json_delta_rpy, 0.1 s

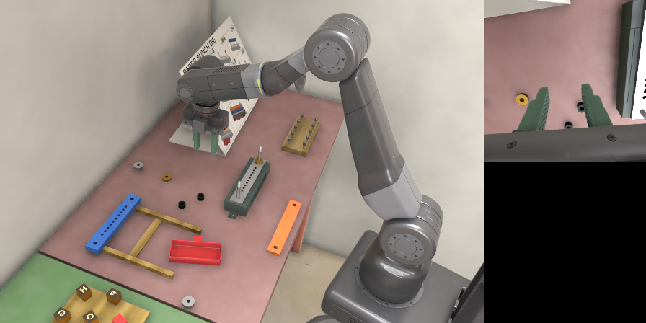R 618 11 108, -1 0 -100, -97 -23 1, 39. Base. Camera 18 801 908, 40 -65 -65, -82 -57 7

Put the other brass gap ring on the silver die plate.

{"arm": {"position": {"x": 13.9, "y": 13.7, "z": -11.5}}}
